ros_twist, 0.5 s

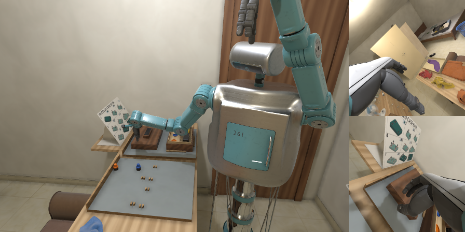R -30 -736 145, -2 2 -100, -80 -60 0, 32, tips 15 23 124, 24 70 125, 7 70 125. L 441 7 828, 20 -1 -98, -98 0 -20, 96, tips 15 12 123, 21 -106 124, 4 -106 125. Base. Camera 972 106 847, -81 -44 -39, -48 88 -1

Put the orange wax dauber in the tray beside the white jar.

right_twist: {linear: {x: 0.000, y: 0.000, z: 0.000}, angular: {x: 0.00, y: 0.00, z: 0.00}}
right_gripper: {position: 0.032}
right_thumb: {thumb_x: 0.000, thumb_y: 0.000, thumb_z: 0.000}
right_index: {index_x: 0.000, index_y: 0.000, index_z: 0.000}
right_middle: {middle_x: 0.000, middle_y: 0.000, middle_z: 0.000}
left_twist: {linear: {x: 0.000, y: 0.000, z: 0.000}, angular: {x: 0.00, y: 0.00, z: 0.00}}
left_gripper: {position: 0.096}
left_thumb: {thumb_x: 0.000, thumb_y: 0.000, thumb_z: 0.000}
left_index: {index_x: 0.000, index_y: 0.000, index_z: 0.000}
left_middle: {middle_x: 0.000, middle_y: 0.000, middle_z: 0.000}
cmd_vel: {linear: {x: 0.001, y: 0.000}, angular: {z: 0.182}}
